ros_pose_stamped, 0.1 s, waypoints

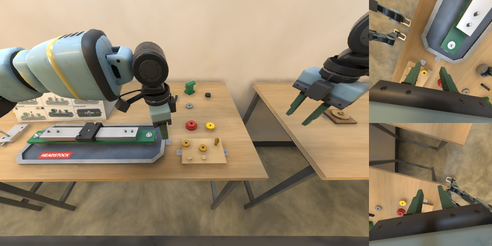R 466 -337 190, 1 1 -100, -89 -46 -1, 37. L 467 70 129, 1 -1 -100, 96 27 0, 47. Base. Head 0 46. Camera 198 0 441, 69 0 -72, 0 -100 0
right_pose: {position: {x: 0.4664, y: -0.3369, z: 0.1902}, orientation: {x: -0.854, y: 0.520, z: 0.000, w: 0.006}}
right_gripper: {position: 0.0367}
left_pose: {position: {x: 0.4673, y: 0.0701, z: 0.1294}, orientation: {x: 0.605, y: 0.796, z: 0.000, w: 0.004}}
left_gripper: {position: 0.0474}
base: {forward: 0.0000, left: 0.0000, turn_left: 0.000}
head: {pan: 0.001, tilt: 0.809}

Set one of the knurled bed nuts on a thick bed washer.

right_pose: {position: {x: 0.4663, y: -0.3368, z: 0.1909}, orientation: {x: -0.850, y: 0.526, z: -0.001, w: 0.007}}
left_pose: {position: {x: 0.4606, y: -0.0310, z: 0.1171}, orientation: {x: 0.664, y: 0.748, z: -0.003, w: 0.005}}
base: {forward: 0.0000, left: 0.0001, turn_left: 0.000}
head: {pan: -0.009, tilt: 0.808}
